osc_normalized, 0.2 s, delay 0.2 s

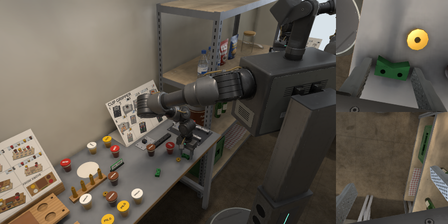R 399 -301 477, 0 0 -100, 63 78 0, 110. L 319 301 20, 0 0 -100, 81 58 0, 60. Base. Camera -587 713 983, 79 -27 -55, -33 -95 -1

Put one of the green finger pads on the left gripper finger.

[0.000, 0.000, 0.000, 0.000, 0.000, 0.000, -1.00, 0.000, 0.000, 0.000, 0.000, 0.000, 0.000, 0.35, 0.000, 0.000, 0.000]
